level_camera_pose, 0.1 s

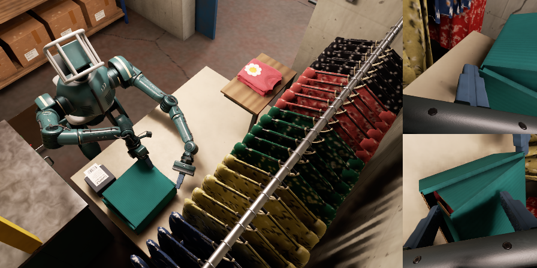R -240 1320 669, 32 91 -28, 68 -42 -60, 84. L -79 1400 578, -31 31 -90, -95 0 32, 0. Base. Camera 1501, 2 84 54, 100 -3 0
R440830417532591472568458440084 L480850395469531410405500532000 B500500500

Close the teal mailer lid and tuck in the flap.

R440831417532590472568457440084 L480850395469531410406500533000
